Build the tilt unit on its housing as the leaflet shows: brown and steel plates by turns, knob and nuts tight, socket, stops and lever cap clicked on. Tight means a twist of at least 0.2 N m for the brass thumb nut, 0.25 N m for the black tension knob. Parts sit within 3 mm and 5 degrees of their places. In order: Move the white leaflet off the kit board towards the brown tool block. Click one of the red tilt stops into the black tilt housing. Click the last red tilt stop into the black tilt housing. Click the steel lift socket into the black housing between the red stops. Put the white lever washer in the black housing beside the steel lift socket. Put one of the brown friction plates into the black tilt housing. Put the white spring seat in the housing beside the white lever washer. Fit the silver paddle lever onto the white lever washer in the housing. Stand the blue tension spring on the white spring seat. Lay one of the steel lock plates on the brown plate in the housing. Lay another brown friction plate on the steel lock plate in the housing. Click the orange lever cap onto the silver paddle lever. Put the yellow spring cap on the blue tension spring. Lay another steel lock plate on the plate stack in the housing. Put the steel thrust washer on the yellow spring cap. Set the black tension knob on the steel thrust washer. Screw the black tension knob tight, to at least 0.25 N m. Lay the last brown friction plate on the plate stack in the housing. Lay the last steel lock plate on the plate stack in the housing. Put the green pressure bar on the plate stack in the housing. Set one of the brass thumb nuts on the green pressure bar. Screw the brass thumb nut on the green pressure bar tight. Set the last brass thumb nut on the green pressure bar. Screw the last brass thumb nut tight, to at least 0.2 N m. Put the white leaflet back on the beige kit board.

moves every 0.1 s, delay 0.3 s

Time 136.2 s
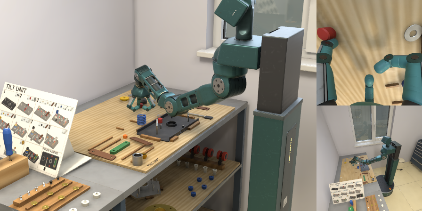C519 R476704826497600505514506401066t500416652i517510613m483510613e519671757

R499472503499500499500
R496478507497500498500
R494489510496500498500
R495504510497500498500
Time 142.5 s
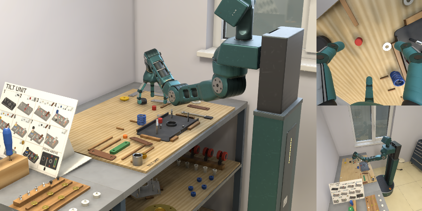C519 R492689837501600499497499400116t500432653i557533653m442533653e523656768

Rt500508500i490494500m510494500
Rt500508500i490494500m510494500
Rt500508500i490494500m510494500
Rt500508500i489494500m510494500
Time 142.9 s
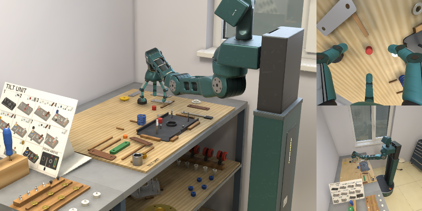C519 R493690842500600499495499400095t500439653i546527653m453527653e524651770

Rt500509500i489494500m511494500
Rt500512500i489494500m511494500
Rt500512500i495497500m510494500
Rt500512500i495497500m505497500
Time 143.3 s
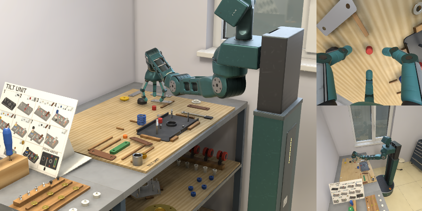C519 R493690842500600500495500400069t500450653i533519653m465520653e524651770

Rt500512500i496498500m504498500
Rt500503499i495497498m505497498
Rt500511496i483490493m517490493
Rt500505500i499500500m501500500
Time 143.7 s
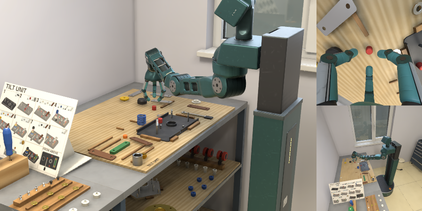C519 R493690842500600500495500400045t500465653i525515653m475514653e524651770

Rt500506499i495497498m505497498
R500502500t500499502i508505503m492505503
R500510500
R501519500500500499500
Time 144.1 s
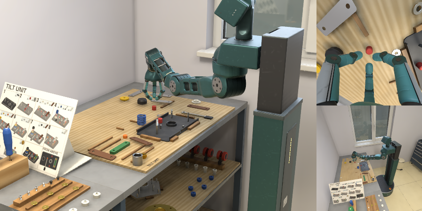C519 R493690842500600500495500400026t500475651i517510650m484509650e524651770

R501522500
R500519500
R500515500
R500512500
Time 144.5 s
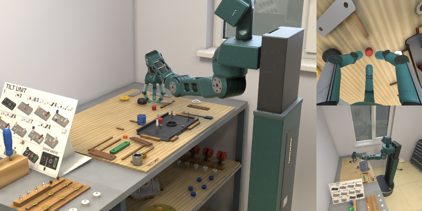C519 R493695842501600500495500400035t500474652i522513652m478513652e524654769

hold
R500502500
hold
hold
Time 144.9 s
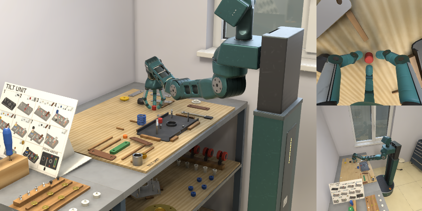C519 R493701842501600500495500400036t500474653i523513652m478513652e524656769

Rt500503500i498499500m502499500
Rt500505500i496498500m504498500
Rt500505500
Rt500505500i496498500m504498500
Rt500505500i496498500m504498500
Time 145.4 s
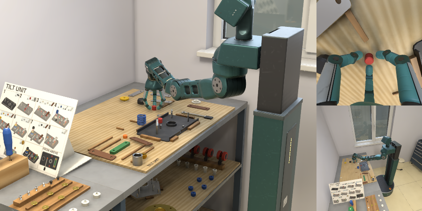C519 R493701842500600500495500400033t500475653i522513652m478513652e525656769

Rt500505500i496498500m504498500
Rt500505500i496498500m504498500
Rt500505500i496498500m504497500
Rt500505498i494497497m506496497
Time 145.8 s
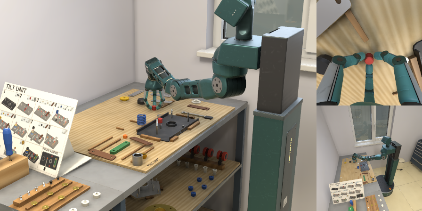C519 R493701842500600500495500400022t500482653i517510652m483510652e525656769

Rt500516491i480489487m520489487
Rt500525484i469482476m531482476
Rt500528481i466481472m533481472
Rm532481474
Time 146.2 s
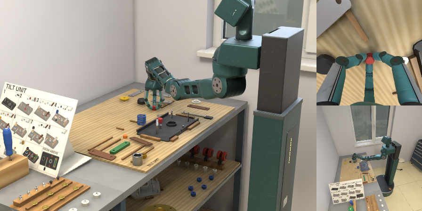C519 R493701842500600500495500400015t500485653i515509652m486508652e525656769

Rt500526483
hold
hold
R500499500
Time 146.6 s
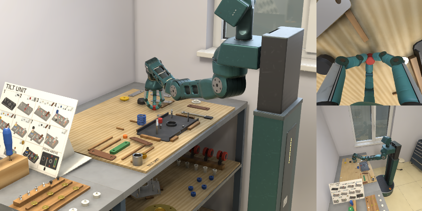C519 R493701842500600500495500400014t500487651i515508652m487508651e525656769

R500495500e500496500
R500491500e500491500
R500486500e500486500
R500482500e500483500
R500478500e500481500
R500476500e500480500
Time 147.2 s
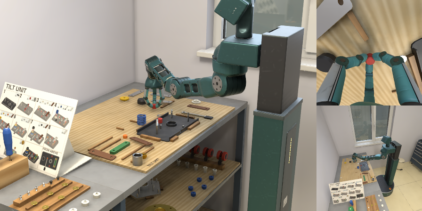C519 R493697842500600500495500400014t500487651i515508652m487508651e524653769

R500479500e500480500
R500481500e500481500
R500482500e500482499
R499481500e500481499
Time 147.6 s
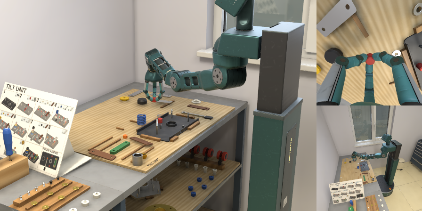C519 R493688842500600500495500400014t500487651i515508652m487508651e524645769

R500481500m532483475e500481499
R500481500e500481499
R500482500m532483475e500482499
R500483500m532483475e500483499
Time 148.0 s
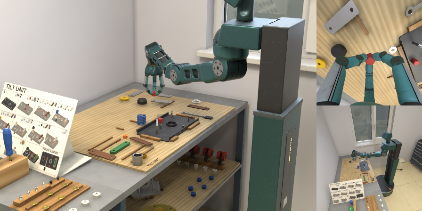C519 R493679842500600500495500400014t500487651i515508652m487508651e524637769

R500483500m532483475e500483499
R500481500i466480472m532483475e500482499
R500482500m532483475e500482499
R500482500m532483475e500482499
